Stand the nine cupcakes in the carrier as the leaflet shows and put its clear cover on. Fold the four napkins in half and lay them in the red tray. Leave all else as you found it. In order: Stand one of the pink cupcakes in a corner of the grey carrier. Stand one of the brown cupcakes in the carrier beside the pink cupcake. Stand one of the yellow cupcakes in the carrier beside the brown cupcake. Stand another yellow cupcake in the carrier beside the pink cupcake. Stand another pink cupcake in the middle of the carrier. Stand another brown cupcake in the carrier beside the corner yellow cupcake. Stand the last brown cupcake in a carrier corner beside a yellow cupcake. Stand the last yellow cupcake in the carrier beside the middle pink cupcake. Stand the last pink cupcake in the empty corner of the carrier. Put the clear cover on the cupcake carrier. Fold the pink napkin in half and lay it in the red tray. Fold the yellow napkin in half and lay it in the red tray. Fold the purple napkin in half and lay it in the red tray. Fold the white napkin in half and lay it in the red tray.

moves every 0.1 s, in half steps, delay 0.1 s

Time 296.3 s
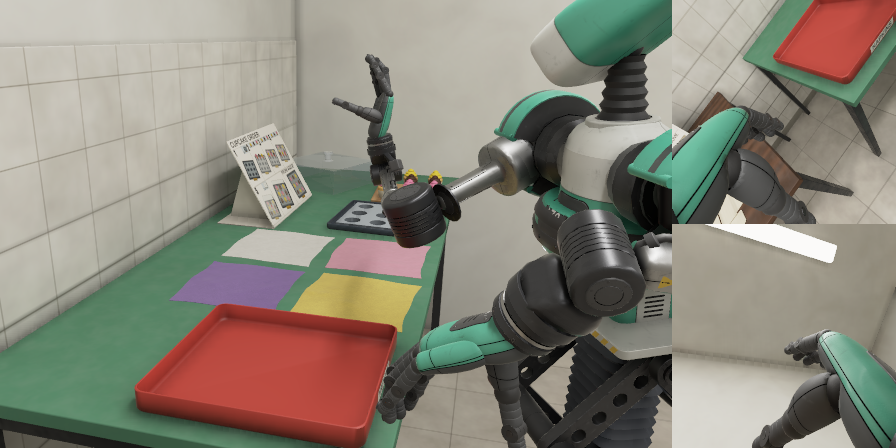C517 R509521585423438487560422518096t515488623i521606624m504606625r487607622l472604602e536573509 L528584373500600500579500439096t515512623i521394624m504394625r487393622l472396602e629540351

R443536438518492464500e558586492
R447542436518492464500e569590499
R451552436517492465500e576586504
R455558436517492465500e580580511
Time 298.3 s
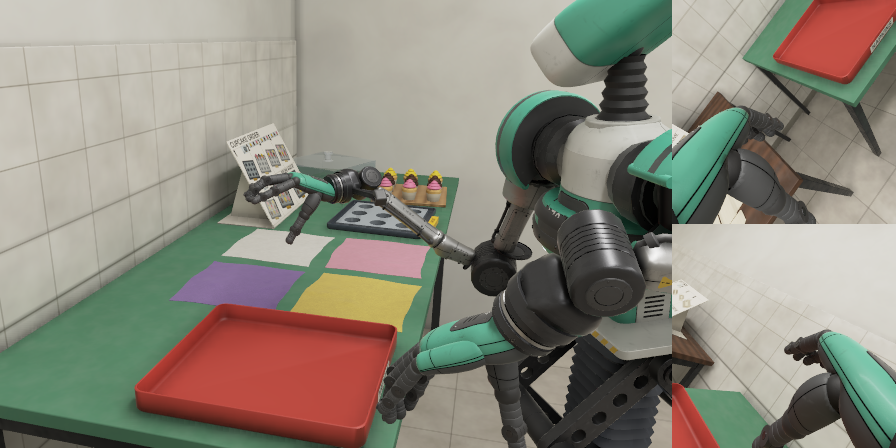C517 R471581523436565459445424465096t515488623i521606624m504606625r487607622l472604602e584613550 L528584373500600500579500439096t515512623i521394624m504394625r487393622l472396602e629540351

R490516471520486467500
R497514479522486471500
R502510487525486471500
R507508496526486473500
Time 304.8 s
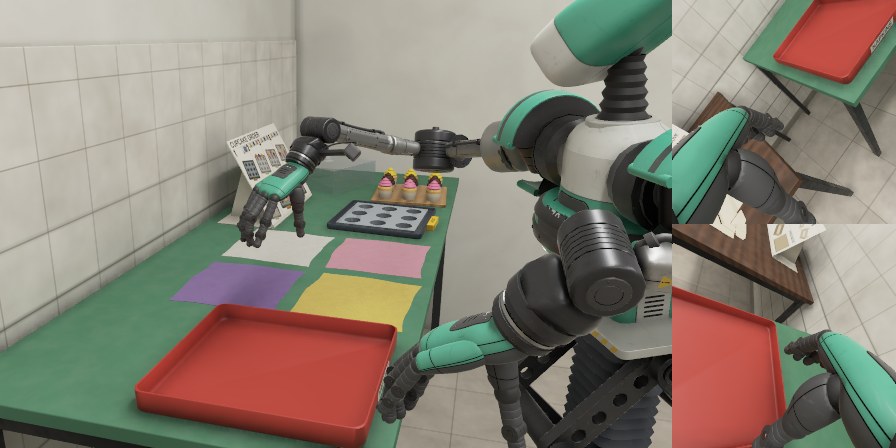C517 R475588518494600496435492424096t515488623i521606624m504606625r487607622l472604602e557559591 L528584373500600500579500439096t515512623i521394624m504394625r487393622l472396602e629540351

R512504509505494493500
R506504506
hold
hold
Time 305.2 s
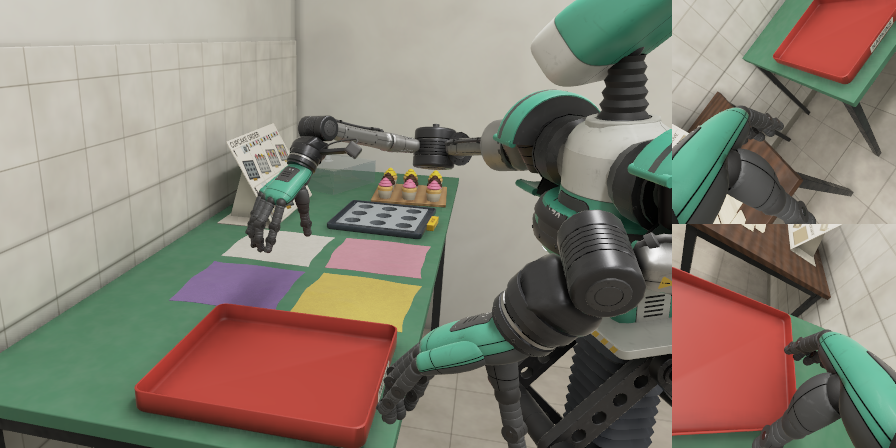C517 R478589521500600500439500421096t515488623i521606624m504606625r487607622l472604602e557558591 L528584373500600500579500439096t515512623i521394624m504394625r487393622l472396602e629540351

hold
B500498499
B499492495
B497484488
R500500504 B495475481
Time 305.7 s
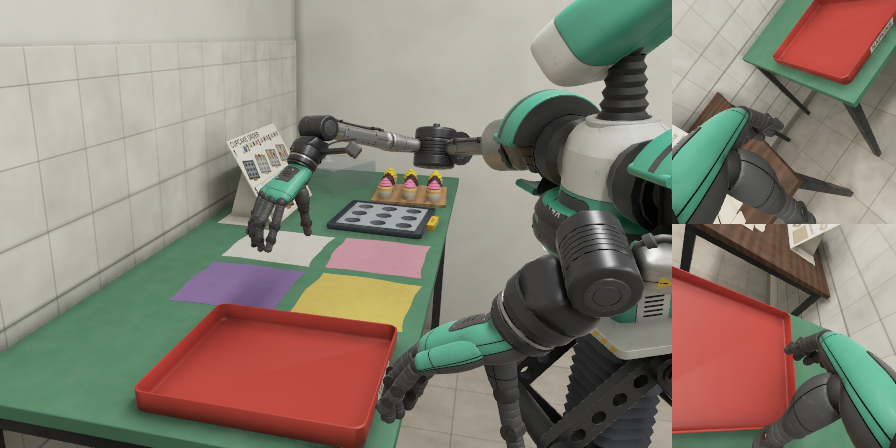C517 R479589522500600500438500421096t515488623i521606624m504606625r487607622l472604602e558558592 L527585374500600501579501439096t515512623i521394624m504394625r487393622l472396602e628540352

B494467475
B492459470
B491453466
B490448462
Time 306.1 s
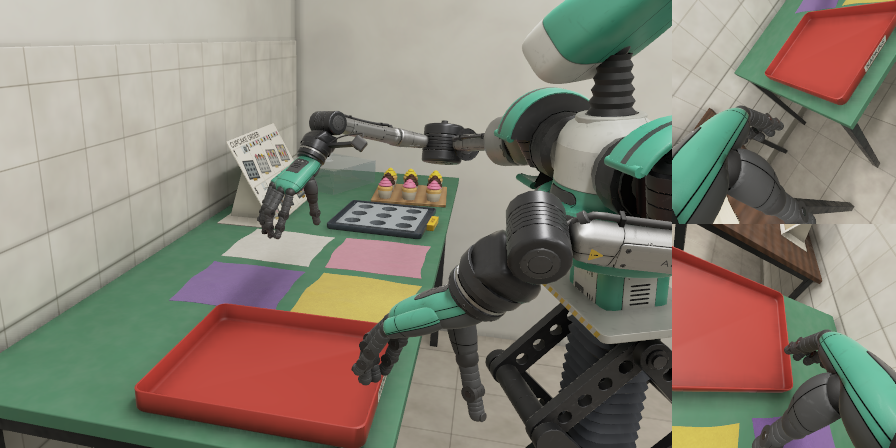C517 R482589543500600500433500425096t515488623i521606624m504606625r487607622l472604602e566558608 L522585393500600501575501434096t515512623i521394624m504394625r487393622l472396602e621540364

B489445460
B488443458
B488442457
B488442457
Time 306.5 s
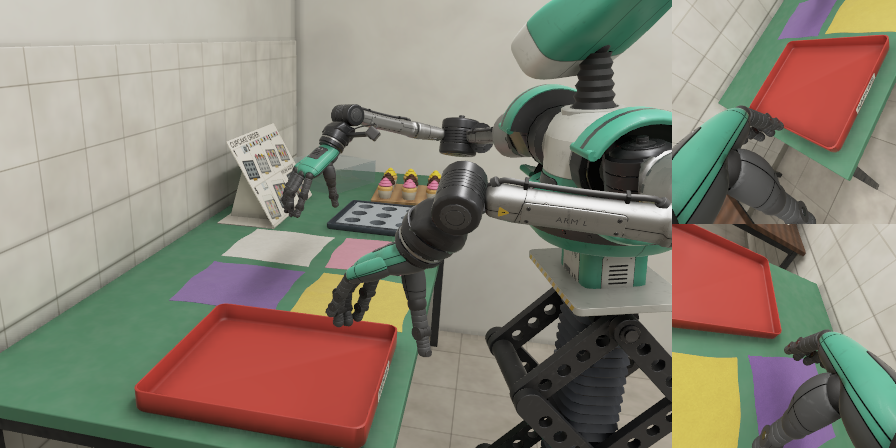C517 R494590584500600500425500434096t515488623i521606624m504606625r487607622l472604602e587558642 L514584430500600501566500425096t515512623i521394624m504394625r487393622l472396602e608540392

B489444459
B489448462
B491453465
B492459470
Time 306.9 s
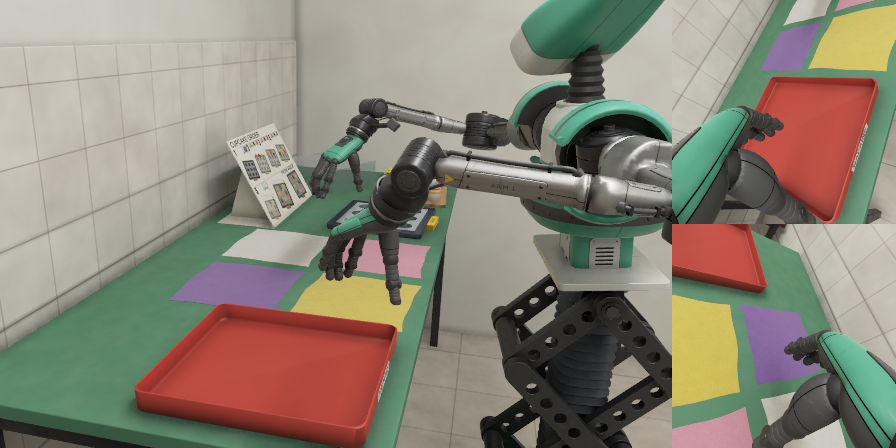C517 R507590616500600500418499442096t515488623i521606624m504606625r487607622l472604602e602558661 L511584461500600500558500419096t515512623i521394624m504394625r487393622l472396602e602540410

B494466475
B495474481
B497483487
B499491494
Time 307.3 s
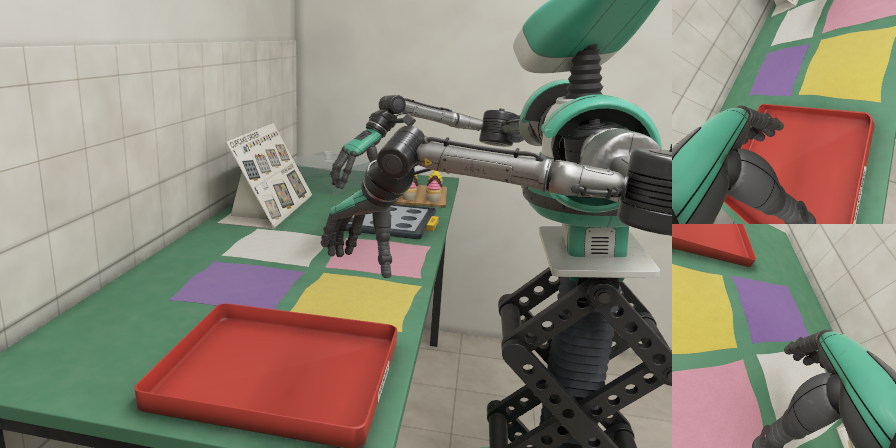C517 R518590639499600500414499448096t515488623i521606624m504606625r487607622l472604602e617558676 L511584484500600500552500415096t515512623i521394624m504394625r487393622l472396602e598540426

B500495498
B500493500
B500488500
B500481501
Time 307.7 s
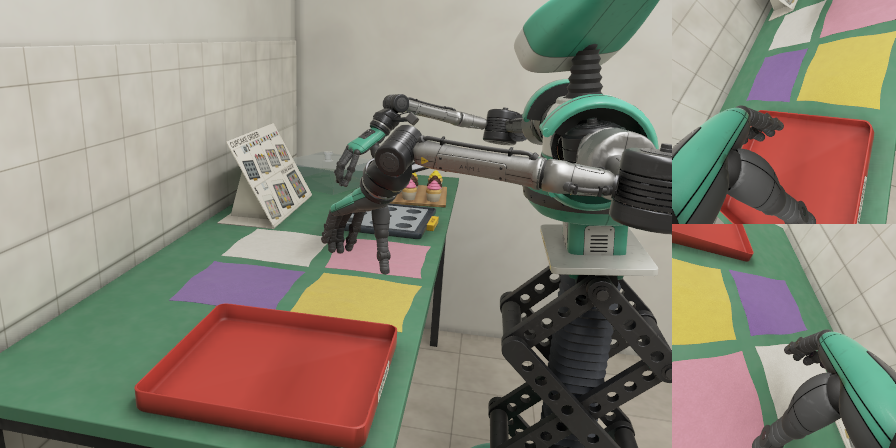C517 R520589642500600500414500449096t515488623i521606624m504606625r487607622l472604602e620558680 L511585487500600501551501414096t515512623i521394624m504394625r487393622l472396602e598540431

B501474501
B501467501
B501462500
B501458500
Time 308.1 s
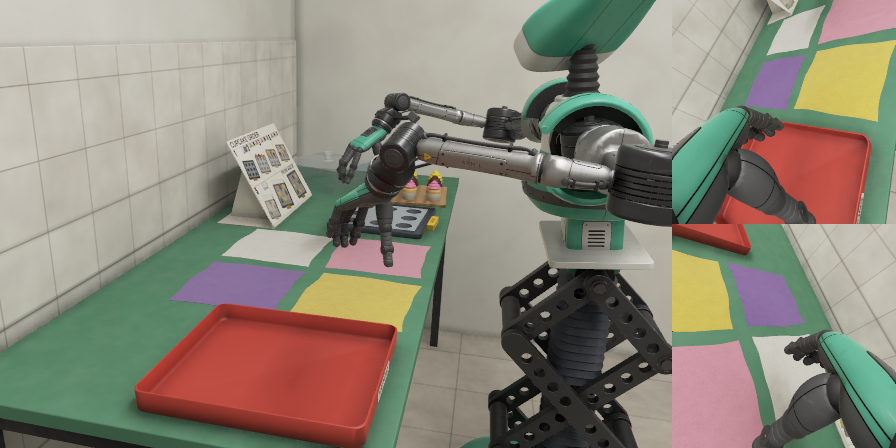C517 R522589651500600500414500449096t515488623i521606624m504606625r487607622l472604602e621558688 L514584496500600501551501414096t515512623i521394624m504394625r487393622l472396602e600540439

B501453501
B501448501
B501444501
B502441501
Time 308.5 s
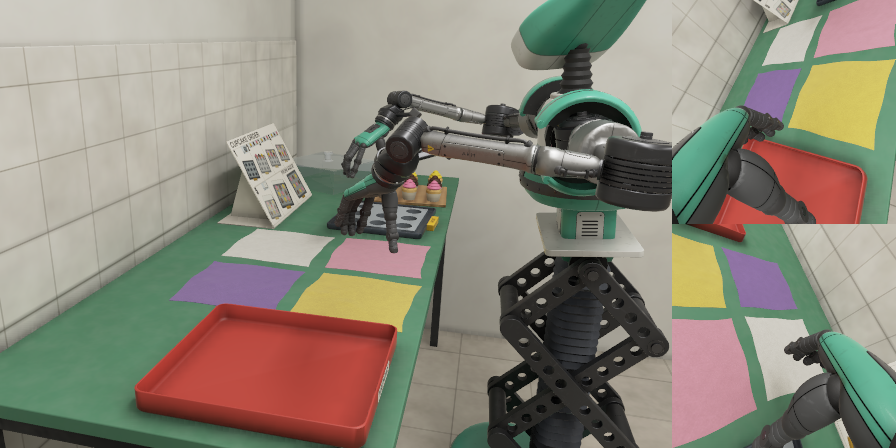C517 R526589669500600500414500449096t515488623i521606624m504606625r487607622l472604602e625558706 L518585514500600501552501414096t515512623i521394624m504394625r487393622l472396602e604540457

B502438502
B502435501
B502433501
B502432501
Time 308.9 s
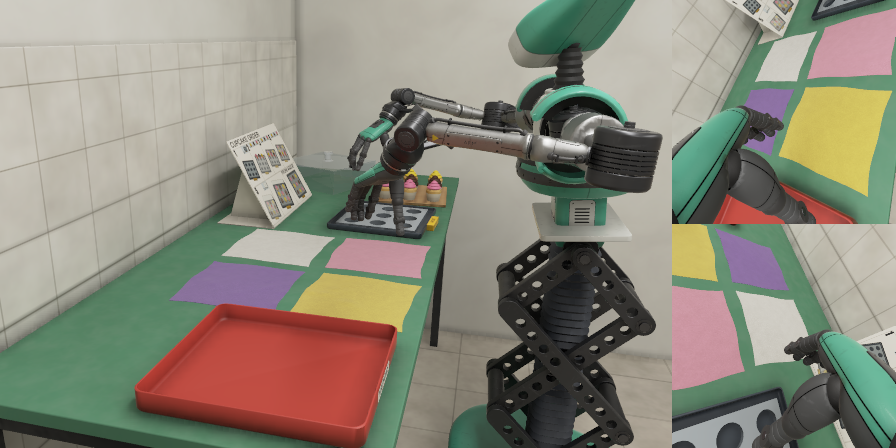C517 R531589693500600500414500449096t515488623i521606624m504606625r487607622l472604602e630558730 L523585538500600501552500414096t515512623i521394624m504394625r487393622l472396602e610540480

B502431502
B501431501
B502431501
B502433501
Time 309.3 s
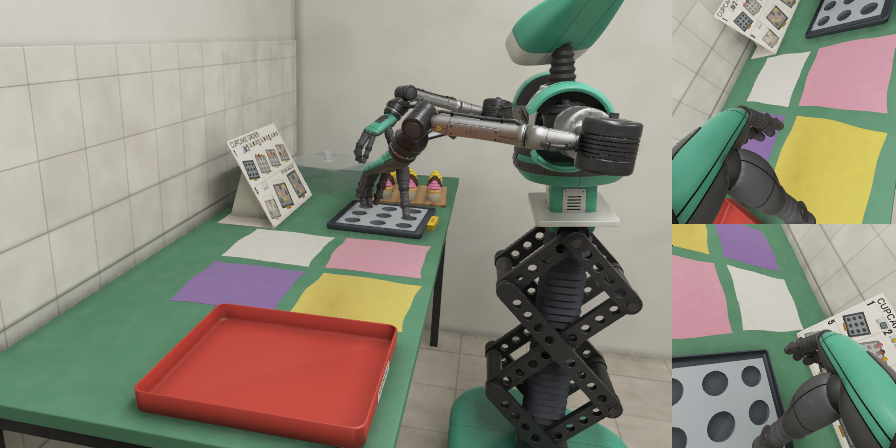C517 R537590723500600500414500448096t515488623i521606624m504606625r487607622l472604602e637558764 L530584568500600500552500415096t515512623i521394624m504394625r487393622l472396602e617540514

B502434502
B501436501
B501438501
B501442501
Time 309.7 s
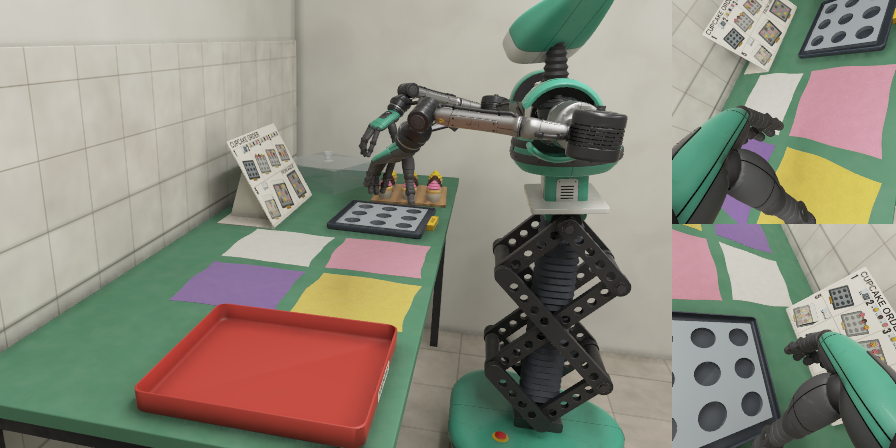C517 R542590749500600500415500448096t515488623i521606624m504606625r487607622l472604602e642558789 L536584593500600500552500415096t515512623i521394624m504394625r487393622l472396602e623540539

B502446501
B502450501
B501455501
B501460501
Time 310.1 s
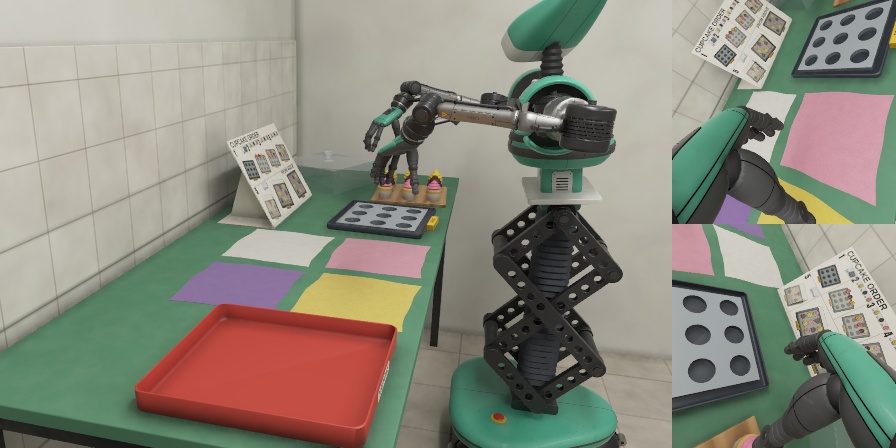C517 R546589767499600500415499448096t515488623i521606624m504606625r487607622l472604602e645558805 L540584612500600500553500415096t515512623i521394624m504394625r487393622l472396602e627540555

B501465500
B501471500
B500477501
B500483501
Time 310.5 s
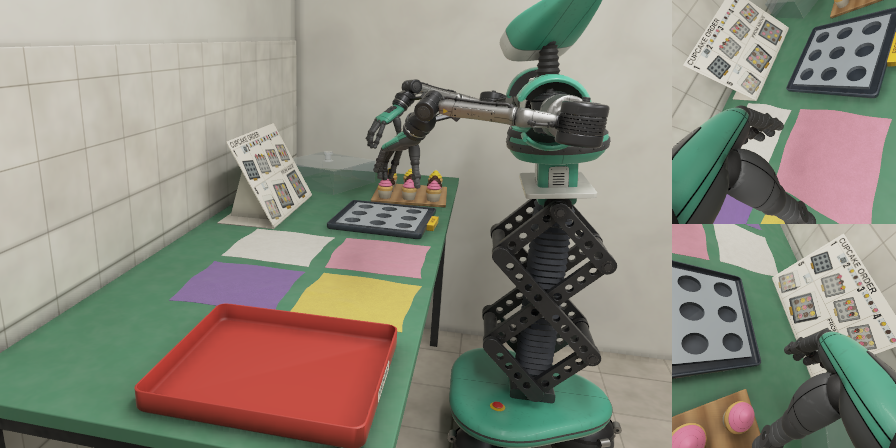C517 R549590781500600500415499448096t515488623i521606624m504606625r487607622l472604602e647558819 L543584626500600500553500415096t515512623i521394624m504394625r487393622l472396602e630540569

B500489500
hold
hold
hold
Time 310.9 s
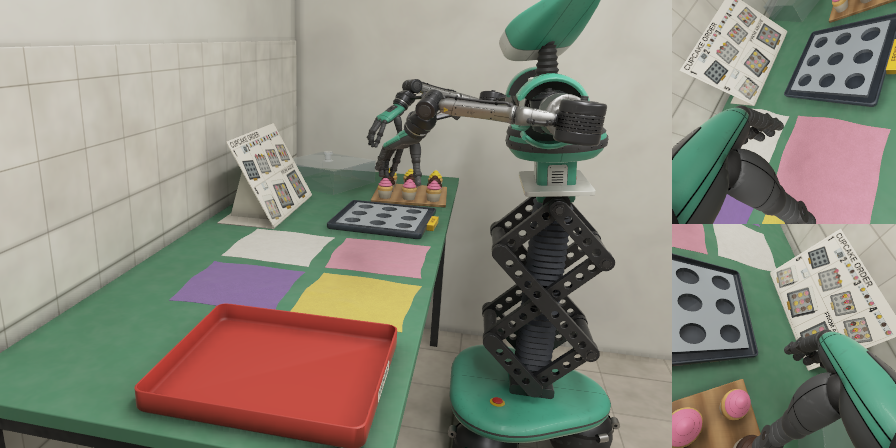C517 R550590786500600500415499448096t515488623i521606624m504606625r487607622l472604602e648558824 L544584631500600500553500415096t515512623i521394624m504394625r487393622l472396602e631540574

hold
hold
hold
hold
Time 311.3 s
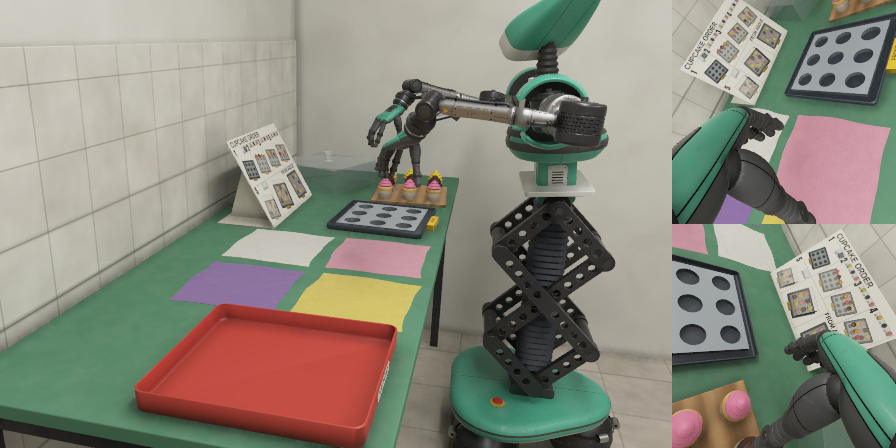C517 R550589786500600500415500448096t515488623i521606624m504606625r487607622l472604602e648558824 L544584630500600501553500415096t515512623i521394624m504394625r487393622l472396602e631540574

hold
hold
hold
Ri501500500r500492501l500499501
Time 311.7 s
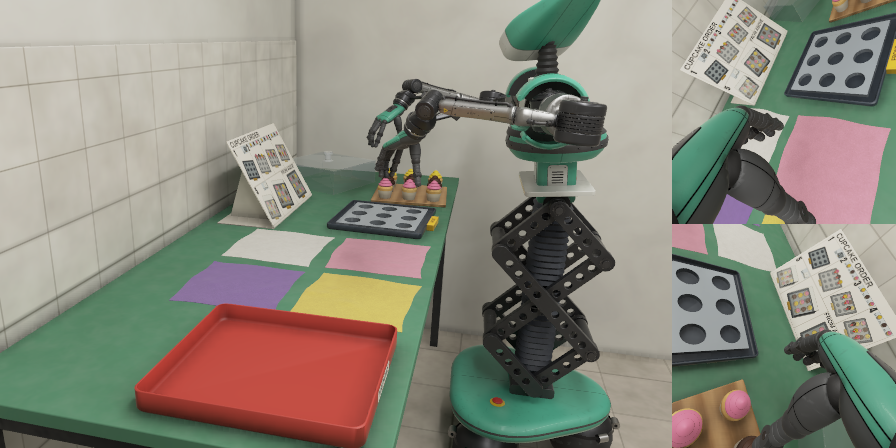C517 R550589786500600500415500448096t515488623i521606624m504606625r487607622l472604602e648558824 L544584630500600501553500415096t515512623i521394624m504394625r487393622l472396602e631540574

Ri502500500m501500500r500462496l502480507
Rm502500500r502437471l505448499
Ri502500500r502445450l507437472
Rr502471454l505457453
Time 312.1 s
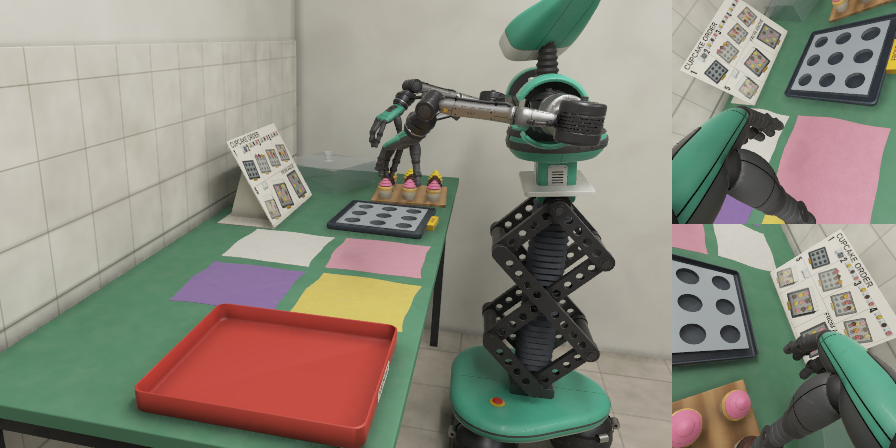C517 R550589786500600500415500448096t515488623i523605624m505606625r487569617l474583609e648558824 L544584630500600500553500415096t515512623i521394624m504394625r487393622l472396602e631540574

Rr501494474l502484460
Rl500500480
Rl501500497
R500506500t500505501i500492501m500494500r500500495l501500497
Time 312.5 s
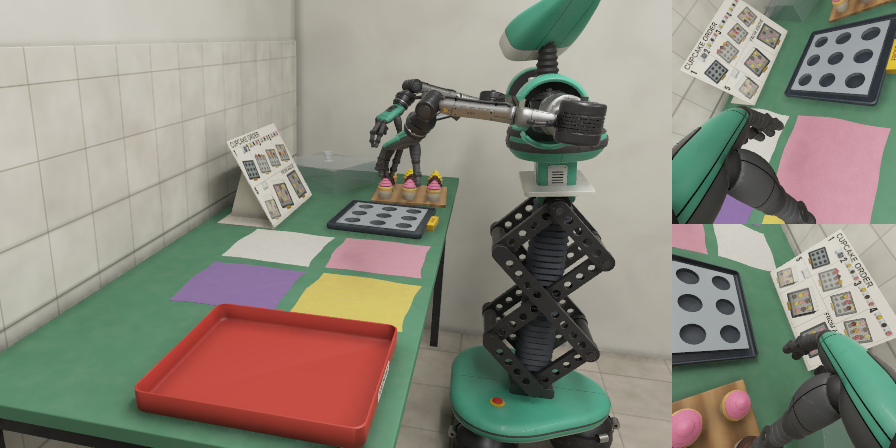C517 R550589786500600500415500448096t515488623i524605624m506606625r490540571l478539563e648558824 L544584630500600500553500415096t515512623i521394624m504394625r487393622l472396602e631540574

R498520501t500511501m500489500
R498542501t500508501i500493501m500488500
R497562502500502500500t500506500i500495500m500495500
R494574501t500503500i500498500
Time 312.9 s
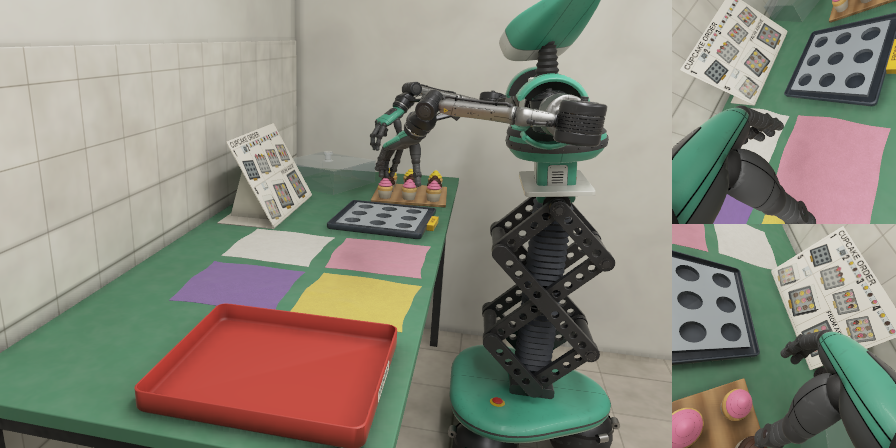C517 R549595786500600500415500448084t515497624i524597626m506595625r490540566l479539560e649560824 L544584630500600501553500415096t515512623i521394624m504394625r487393622l472396602e631540574

R494578501500502500500t500512501i500494500m500496500r500501498l500500498
R496570500t500502500i499500500m500499500r500501500l500501500
R497554502t500499500i500499500l500500501
R498532501i500501500r500500501l500500501
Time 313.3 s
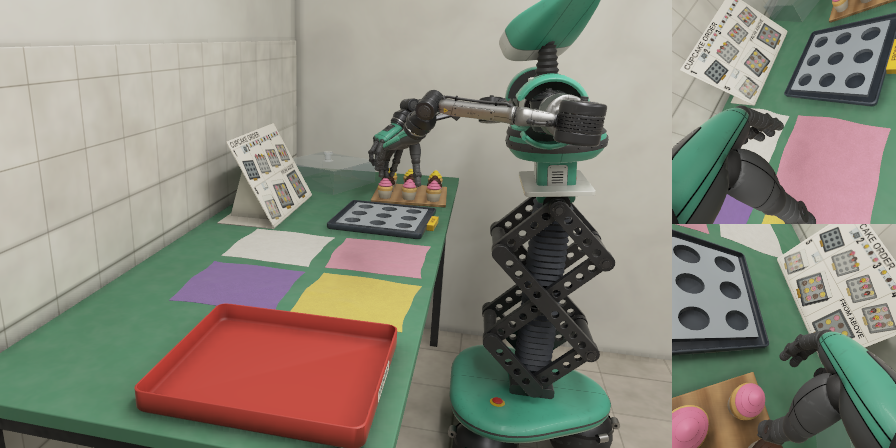C517 R548608786500600500414500449073t515504625i524593626m506593625r490540565l479539559e649563823 L544584630500600500553500415096t515512623i521394624m504394625r487393622l472396602e631540574

R500514500
hold
hold
hold
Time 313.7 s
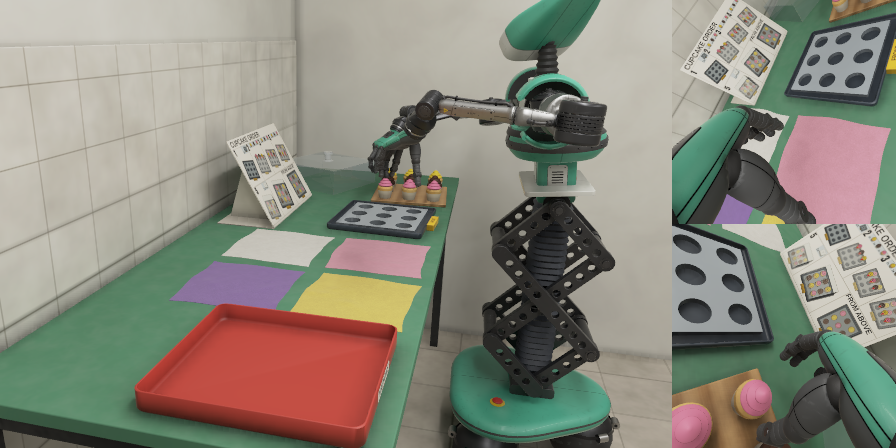C517 R548613786500600500414500449079t515500624i524593626m506594625r490540566l478539560e649565822 L544584630500600500553500415096t515512623i521394624m504394625r487393622l472396602e631540574

R500512500
R500526500
R500542500
R500550500
R500556500
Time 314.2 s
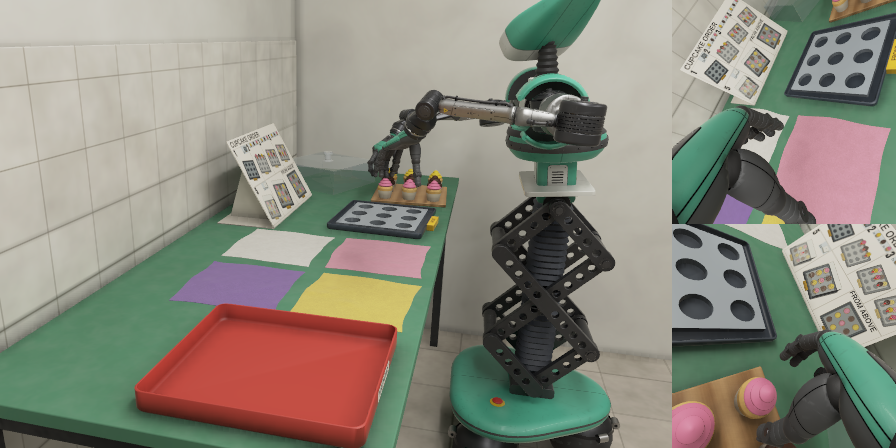C517 R548617786500600500414500449079t515500624i524593626m506594625r490540566l478539560e649566822 L544584630500600500553500415096t515512623i521394624m504394625r487393622l472396602e631540574

R500556500
R500546500
R500536500
R501520502
